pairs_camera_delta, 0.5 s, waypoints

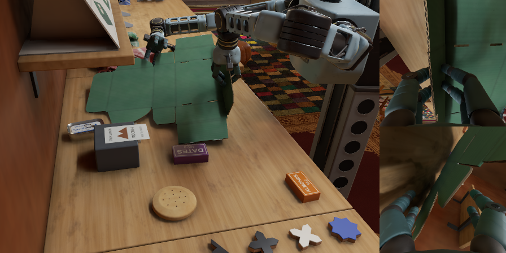R -134 -266 1338, 0 69 -72, 44 -65 -62, 100, tips 19 -58 131, 19 58 131, -19 58 131, -19 -58 131. L 114 -151 1146, 1 69 72, -100 2 -1, 0, tips 19 3 130, 19 -10 130, -19 -10 130, -19 3 129. Base. Camera 1396, 3 -85 -53

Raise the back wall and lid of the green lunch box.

R: position x=+0 y=+26 z=-22 rotation rx=+0.0 ry=+0.1 rz=+0.1 thumb thumb_x=+0 thumb_y=+0 thumb_z=+0 index index_x=+0 index_y=+0 index_z=+0 middle middle_x=+0 middle_y=+0 middle_z=+0 ring ring_x=+0 ring_y=+0 ring_z=+0 | L: position x=+9 y=+47 z=+51 rotation rx=-12.3 ry=-4.2 rz=+5.9 grip=+1 thumb thumb_x=+0 thumb_y=-19 thumb_z=-12 index index_x=+0 index_y=+29 index_z=-18 middle middle_x=+0 middle_y=+28 middle_z=-17 ring ring_x=+0 ring_y=-23 ring_z=-16 | base forward=+0 left=+0 turn_left=+0.0
